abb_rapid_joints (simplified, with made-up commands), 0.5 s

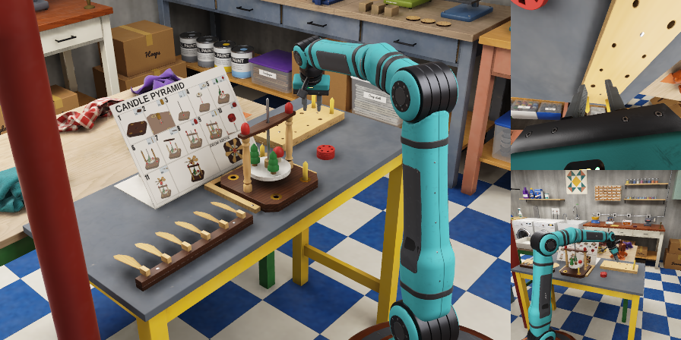R joints 25 5 97 -13 60 38, 693 -337 107, 20 -31 -93, 84 54 0, 34. Base. Camera -463 1129 904, 61 -63 -48, -73 -68 -3
MoveAbsJ [24.5,5.0,97.1,-13.2,59.7,37.6], v10, fine, tool0;
g_MoveTo 33.7;
Set_base [0.0,0.0,0.0];

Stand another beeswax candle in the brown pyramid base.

MoveAbsJ [29.2,5.8,100.7,-31.5,39.9,48.5], v300, fine, tool0;
g_MoveTo 36.7;
Set_base [-0.2,-0.1,0.0];
